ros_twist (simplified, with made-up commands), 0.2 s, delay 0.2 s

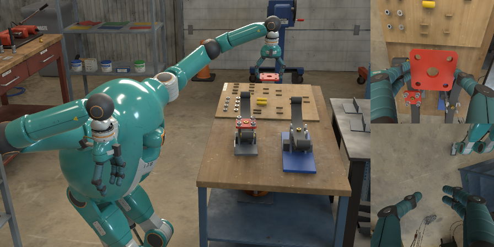R 267 -460 233, 0 0 -100, 0 100 0, 40, tips 0 -29 145, 12 28 146, -12 28 146. L 437 586 241, -2 1 -100, 96 26 -2, 80, tips 0 50 145, 12 -47 147, -12 -48 147. Base. Camera 917 -1311 886, -40 82 -41, 91 42 -4

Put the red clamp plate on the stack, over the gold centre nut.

right_twist: {linear: {x: 0.000, y: 0.000, z: 0.000}, angular: {x: 0.00, y: 0.00, z: 0.00}}
right_gripper: {position: 0.041}
right_thumb: {thumb_x: 0.000, thumb_y: 0.000, thumb_z: 0.000}
right_index: {index_x: 0.000, index_y: 0.000, index_z: 0.000}
right_middle: {middle_x: 0.000, middle_y: 0.000, middle_z: 0.000}
left_twist: {linear: {x: 0.177, y: -0.217, z: -0.015}, angular: {x: 0.00, y: 0.00, z: 0.00}}
left_gripper: {position: 0.065}
left_thumb: {thumb_x: 0.000, thumb_y: 0.000, thumb_z: 0.000}
left_index: {index_x: 0.000, index_y: 0.000, index_z: 0.000}
left_middle: {middle_x: 0.000, middle_y: 0.000, middle_z: 0.000}
cmd_vel: {linear: {x: 0.000, y: 0.000}, angular: {z: 0.00}}
